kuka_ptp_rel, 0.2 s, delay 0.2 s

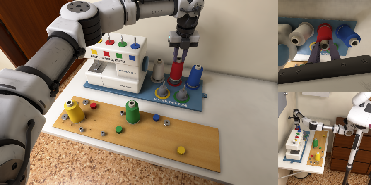R joints -29 94 96 63 -96 -86 -68, 892 -31 155, 1 0 -100, 56 -83 0, 24. Torso joints 656. Base. Camera 324 -201 588, 54 37 -76, 55 -83 -1

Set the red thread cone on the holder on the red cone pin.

PTP_REL {A1 0.08, A2 -1.22, A3 0.32, A4 -0.12, A5 0.93, A6 0.84, A7 -0.02}
GRIP(19.5)
